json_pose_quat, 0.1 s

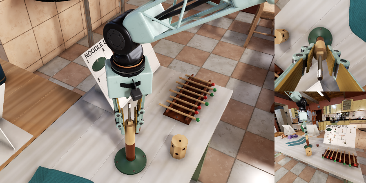R 960 -65 201, 0 0 -100, 76 65 0, 32. Camera 653 400 856, 38 -63 -67, -86 -51 0
{"arm": {"position": [0.960, -0.065, 0.201], "rotation": [0.000, 0.419, 0.908, 0.000], "gripper": 0.032}}

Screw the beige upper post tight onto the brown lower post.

{"arm": {"rotation": [0.000, 0.574, 0.819, 0.000], "gripper": 0.019}}
